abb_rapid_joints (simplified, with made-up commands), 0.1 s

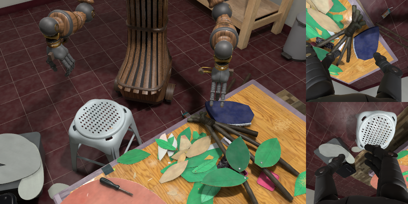R joints 26 0 89 0 -115 -90, 579 -237 298, 0 0 -100, 0 100 0, 49, tips 0 -40 145, 23 27 147, 0 27 147, -23 27 147. L joints 9 37 89 32 -99 -2, 486 496 240, -1 8 -100, -100 0 1, 84, tips 0 52 145, 23 -103 129, 0 -49 147, -23 -103 129. Torso joints 612. Camera 1441 407 1149, -66 -16 -74, -23 97 0
T_ROB_R: MoveAbsJ [26.0,0.0,88.8,0.0,-114.8,-90.0], v10, fine, tool0;
T_ROB_R: g_MoveTo 49.5;
T_ROB_R: Set_thumb [0.0,-40.2,145.5];
T_ROB_R: Set_index [23.0,27.0,146.6];
T_ROB_R: Set_middle [0.0,27.0,146.6];
T_ROB_R: Set_ring [-23.0,27.0,146.6];
T_ROB_L: MoveAbsJ [9.4,37.2,88.6,32.3,-98.9,-1.6], v10, fine, tool0;
T_ROB_L: g_MoveTo 83.8;
T_ROB_L: Set_thumb [0.0,52.1,145.0];
T_ROB_L: Set_index [23.0,-103.2,128.7];
T_ROB_L: Set_middle [0.0,-49.4,146.7];
T_ROB_L: Set_ring [-23.0,-103.2,128.7];
Set_torso [612.3];

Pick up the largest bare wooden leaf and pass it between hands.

T_ROB_R: g_MoveTo 37.2;
T_ROB_R: Set_thumb [0.0,-28.2,144.5];
T_ROB_R: Set_index [23.0,25.3,146.7];
T_ROB_R: Set_middle [0.0,25.3,146.7];
T_ROB_R: Set_ring [-23.0,25.3,146.7];
T_ROB_L: MoveAbsJ [12.5,33.5,85.6,27.1,-97.2,-21.7], v300, fine, tool0;
T_ROB_L: g_MoveTo 84.3;
T_ROB_L: Set_thumb [0.0,51.7,144.8];
T_ROB_L: Set_index [23.0,-102.2,128.7];
T_ROB_L: Set_middle [0.0,-49.6,146.6];
T_ROB_L: Set_ring [-23.0,-102.2,128.7];
